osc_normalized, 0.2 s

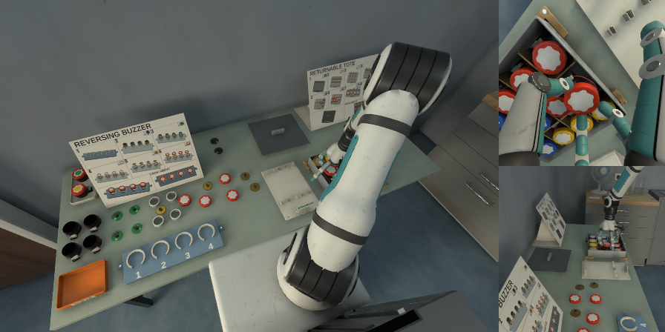R 415 -349 888, 2 5 -100, 100 -5 2, 51, tips 0 -33 147, 105 -34 135, 20 27 147, -20 27 147, -108 -36 133. Base. Camera 10 161 1688, 55 -19 -82, -33 -95 0

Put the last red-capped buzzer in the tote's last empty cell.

[0.006, -0.004, -0.110, 0.007, -0.001, 0.000, 0.41, 0.000, 0.000, 0.000, 0.000, 0.000, 0.000, 0.000, 0.000, 0.000, 0.000, 0.000, 0.000, 0.000, 0.000, 0.000, 0.000, 0.000, 0.000]
